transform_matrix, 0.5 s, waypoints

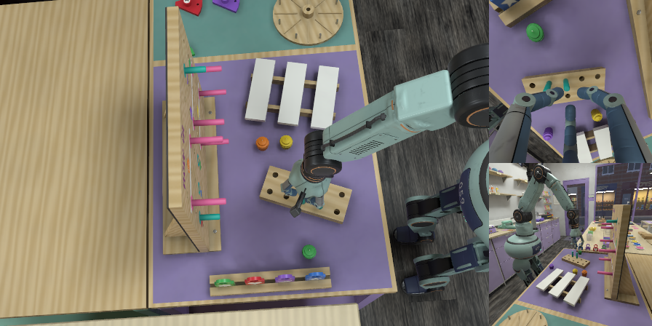R 483 -37 128, 11 -1 -99, 52 -85 7, 26, tips 0 -21 147, 18 10 147, -18 10 146. Base. Camera 573 342 1368, 3 -35 -94, -100 6 -6
matrix: 0.845 0.523 0.112 0.483 0.527 -0.850 -0.009 -0.037 0.091 0.066 -0.994 0.128; gripper: 0.026; thumb: 0.000 -0.021 0.147; index: 0.018 0.010 0.147; middle: -0.018 0.010 0.146
base: 0.000 0.000 0.000

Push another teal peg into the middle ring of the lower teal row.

matrix: 0.867 0.498 -0.004 0.476 0.498 -0.867 -0.001 -0.039 -0.004 -0.001 -1.000 0.107; index: 0.018 0.010 0.146; middle: -0.018 0.010 0.147
